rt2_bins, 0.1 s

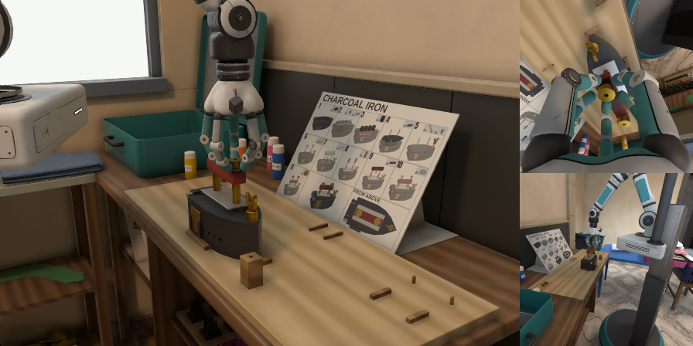R 441 121 192, 0 -1 -100, -57 82 -1, 36, tips 0 -26 146, 25 -8 147, 15 21 147, -15 21 146, -25 -8 146. Base. Camera 398 -746 428, 10 95 -29, 99 -10 -1

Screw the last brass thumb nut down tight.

0 128 128 128 128 128 168 196 128 128 128 128 128 128 128 128 128 128 128 128 128 128 128 128 128 128
